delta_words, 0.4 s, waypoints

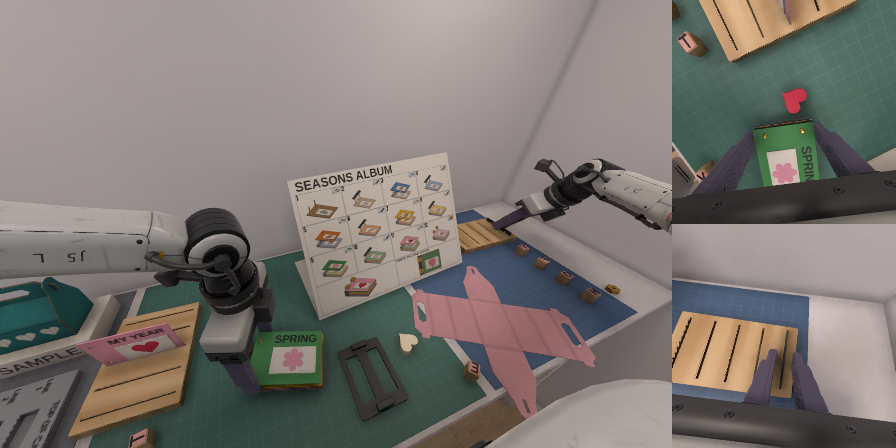R 523 427 596, -16 85 50, 95 0 31, 24. L -136 425 199, -1 100 0, -3 0 100, 90. Base. Head -26 36. Camera 1264, 0 58 81, 100 0 0

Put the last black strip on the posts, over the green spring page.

R right 0 close 24 L down 3 away 1 open 16 B500500500
